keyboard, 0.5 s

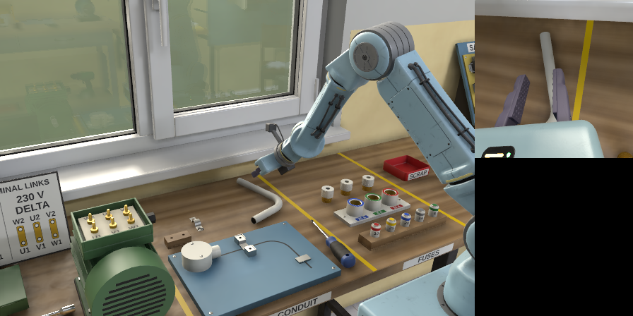R 85 574 1158, -51 70 50, 71 1 71, 34. Base. Camera 651, 0 42 91, 100 -1 0

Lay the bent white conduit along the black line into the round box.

> a10 f22 w7
